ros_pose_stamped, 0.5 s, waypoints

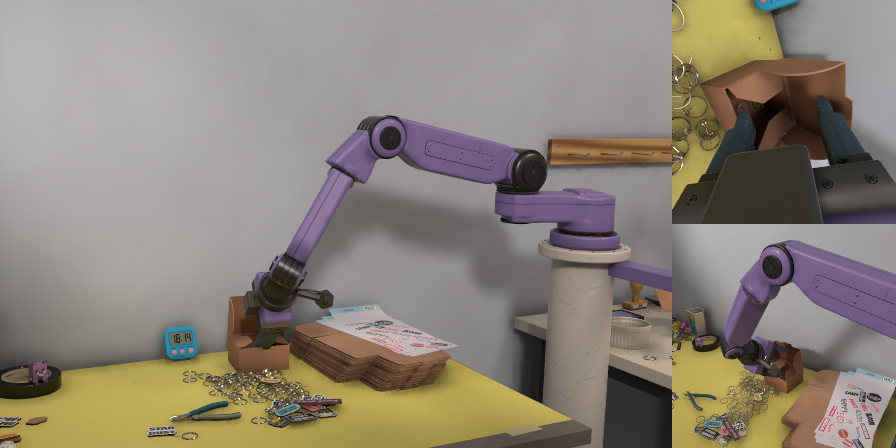R 557 -225 83, -9 -79 -61, -8 -61 79, 67. Camera 1120 1184 497, -45 -88 -15, -89 45 2
pose: {position: {x: 0.5565, y: -0.2249, z: 0.0830}, orientation: {x: 0.896, y: -0.055, z: -0.022, w: 0.440}}
gripper: {position: 0.0668}

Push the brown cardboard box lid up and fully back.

pose: {position: {x: 0.5552, y: -0.2336, z: 0.0853}, orientation: {x: 0.918, y: -0.055, z: -0.019, w: 0.391}}
gripper: {position: 0.0794}
